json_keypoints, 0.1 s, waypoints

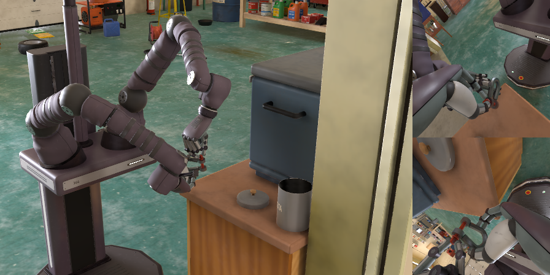R 486 130 96, -59 78 20, -1 24 -97, 49, tips 17 9 140, 24 72 141, 7 73 140, -9 36 58, -23 36 52. L 518 149 145, 0 24 -97, 22 95 24, 0, tips 15 -29 140, 15 -51 140, 7 -37 65, -10 -37 58, -23 -35 52. Camera 1811 -983 912, -69 62 -38, 67 74 0
{"right": {"points": [557.5, 36.1, 72.2, 486.8, 121.5, 129.6, 485.8, 137.9, 62.8], "thumb": [16.9, 9.1, 140.0], "index": [23.8, 72.2, 140.7], "middle": [6.6, 73.5, 140.4], "ring": [-9.2, 36.5, 57.8], "little": [-23.1, 35.6, 52.0]}, "left": {"points": [518.6, 119.9, 261.7, 520.5, 158.9, 147.8, 516.1, 139.7, 143.0], "thumb": [15.1, -29.0, 140.2], "index": [14.8, -51.1, 140.2], "middle": [7.2, -37.5, 65.0], "ring": [-9.5, -36.7, 57.8], "little": [-23.0, -35.4, 51.6]}}

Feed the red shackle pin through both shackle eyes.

{"right": {"points": [558.1, 36.3, 72.5, 487.2, 123.2, 123.1, 486.4, 136.3, 70.2], "thumb": [20.6, 48.6, 130.9], "index": [21.7, 51.5, 134.3], "middle": [5.5, 53.1, 133.1], "little": [-23.1, 35.7, 52.0]}, "left": {"points": [517.9, 120.4, 262.5, 513.4, 162.5, 149.3, 522.5, 136.3, 142.8], "thumb": [16.0, -23.4, 139.2], "index": [14.7, -58.8, 139.6], "middle": [7.2, -34.2, 74.5], "ring": [-9.5, -34.7, 63.8], "little": [-22.0, -32.1, 59.1]}}
